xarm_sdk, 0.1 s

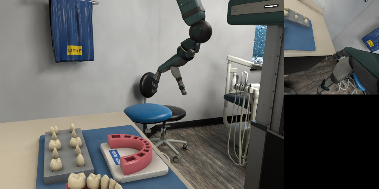R 269 -220 1033, -5 2 -100, 68 -73 -5, 96, tips 15 -12 123, 21 106 124, 4 106 125. Base. Camera 660 630 1248, -31 -92 -24, -95 32 1
arm.set_servo_cartesian([268.9, -219.8, 1033.0, -177.1, 1.3, 42.8])
arm.set_gripper_position(850)
arm.move_thumb(15.0, -12.0, 123.1)
arm.move_index(21.2, 105.6, 124.3)
arm.move_middle(4.0, 106.3, 125.3)
base.move(0.0, 0.0, 0.0)

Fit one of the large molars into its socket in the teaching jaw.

arm.set_servo_cartesian([319.1, -201.1, 1039.0, -175.7, 1.9, 52.3])
base.move(0.1, 0.0, 0.0)
